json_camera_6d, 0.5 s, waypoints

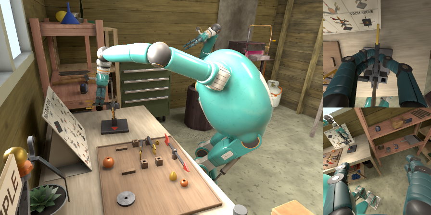R 192 -431 1514, -83 55 -9, -22 -17 96, 126, tips 0 -75 146, 12 74 147, -12 74 147. L -304 -24 1056, -20 94 28, -25 -33 91, 4, tips 0 10 145, 12 -11 146, -12 -11 146. Base. Camera 525, 2 -93 -37
{"right": {"position": [0.192, -0.431, 1.514], "rotation": [-0.516, -0.816, -0.262, -0.218, -0.171, 0.961], "gripper": 0.126, "thumb": [0.000, -0.075, 0.146], "index": [0.012, 0.074, 0.147], "middle": [-0.012, 0.074, 0.147]}, "left": {"position": [-0.304, -0.024, 1.056], "rotation": [-0.948, -0.110, -0.299, -0.250, -0.326, 0.912], "gripper": 0.004, "thumb": [0.000, 0.010, 0.145], "index": [0.012, -0.011, 0.146], "middle": [-0.012, -0.011, 0.146]}, "base": [0.000, 0.000, 0.000]}

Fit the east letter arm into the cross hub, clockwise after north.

{"right": {"position": [0.193, -0.431, 1.514], "rotation": [-0.516, -0.816, -0.260, -0.217, -0.170, 0.961], "gripper": 0.126, "thumb": [0.000, -0.075, 0.146], "index": [0.012, 0.074, 0.147], "middle": [-0.012, 0.074, 0.147]}, "left": {"position": [-0.304, -0.024, 1.056], "rotation": [-0.948, -0.110, -0.299, -0.250, -0.326, 0.912], "gripper": 0.011, "thumb": [0.000, 0.014, 0.145], "index": [0.012, -0.015, 0.146], "middle": [-0.012, -0.015, 0.146]}, "base": [0.000, 0.000, 0.000]}
